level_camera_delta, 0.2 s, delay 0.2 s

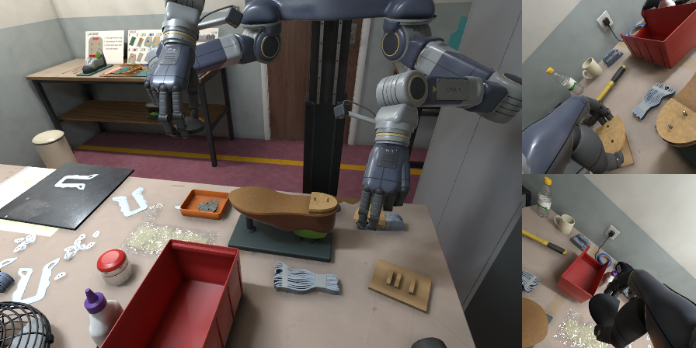R -156 234 527, -1 100 0, -24 0 -97, 50, tips 15 15 124, 24 78 125, 6 81 125, -10 43 56, -22 42 51. L 194 407 445, 1 100 0, 39 0 92, 51, tips 14 -13 124, 23 -79 125, 6 -80 125, -10 -43 56, -22 -42 51. Base. Camera 566, -3 56 82, 100 6 0

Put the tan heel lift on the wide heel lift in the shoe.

R500500500500500500485t502521496i499490499m500487497r500500500l501500500 L485483512499533500486t501479497i499511499m500510498r500500500l500500500 B500500500
